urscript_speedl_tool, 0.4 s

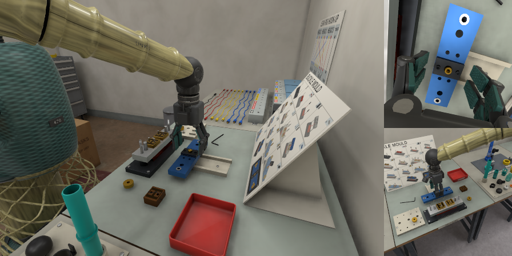R -14 311 544, 0 100 1, 93 1 -38, 76. Camera 372, -1 41 91, 100 2 0

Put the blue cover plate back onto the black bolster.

speedl(in_tool([0.001, -0.001, 0.058, 0.00, 0.00, 0.00]), a=5)
rq_move(82)
